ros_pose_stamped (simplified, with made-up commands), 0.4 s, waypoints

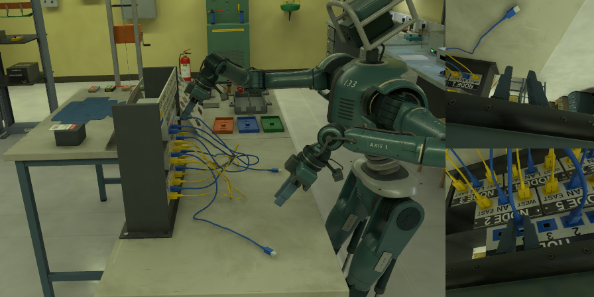R 629 -142 1140, 54 -8 -84, 15 99 0, 13. L 422 368 1058, 57 -15 -81, 26 97 1, 25. Base. Camera 696 1397 1615, -12 -92 -37, -99 14 -3
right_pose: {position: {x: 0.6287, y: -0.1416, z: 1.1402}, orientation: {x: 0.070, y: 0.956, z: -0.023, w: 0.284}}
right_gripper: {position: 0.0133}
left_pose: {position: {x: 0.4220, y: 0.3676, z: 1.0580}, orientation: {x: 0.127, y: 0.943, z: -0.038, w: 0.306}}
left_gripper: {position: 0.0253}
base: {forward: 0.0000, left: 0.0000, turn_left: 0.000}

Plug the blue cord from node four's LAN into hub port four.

right_pose: {position: {x: 0.6408, y: -0.1433, z: 1.1403}, orientation: {x: 0.069, y: 0.956, z: -0.023, w: 0.284}}
right_gripper: {position: 0.0000}
left_pose: {position: {x: 0.4220, y: 0.3677, z: 1.0580}, orientation: {x: 0.127, y: 0.943, z: -0.038, w: 0.306}}
